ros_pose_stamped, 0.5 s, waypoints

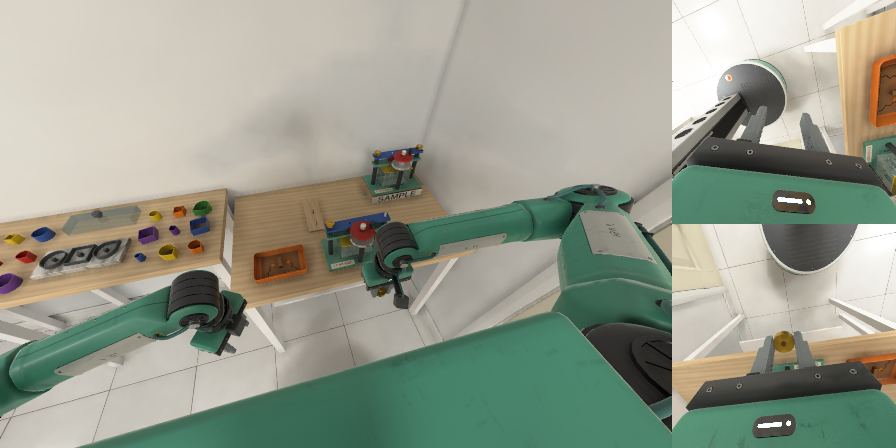R 360 -199 974, 0 0 -100, -2 100 0, 29. L 335 173 972, -2 -1 -100, 89 -45 -1, 50. Base. Camera 131 -19 1547, 64 -16 -75, -24 -97 0
right_pose: {position: {x: 0.3605, y: -0.1993, z: 0.9740}, orientation: {x: 0.012, y: -1.000, z: 0.001, w: 0.002}}
right_gripper: {position: 0.0289}
left_pose: {position: {x: 0.3354, y: 0.1730, z: 0.9725}, orientation: {x: -0.853, y: -0.522, z: 0.009, w: 0.002}}
left_gripper: {position: 0.0500}
base: {forward: 0.0000, left: 0.0000, turn_left: 0.000}

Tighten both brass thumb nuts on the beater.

right_pose: {position: {x: 0.3606, y: -0.1992, z: 1.0053}, orientation: {x: 0.004, y: -1.000, z: 0.001, w: 0.002}}
right_gripper: {position: 0.0000}
left_pose: {position: {x: 0.3356, y: 0.1732, z: 1.0042}, orientation: {x: -0.853, y: -0.522, z: 0.009, w: 0.001}}
base: {forward: -0.0004, left: -0.0004, turn_left: 0.000}
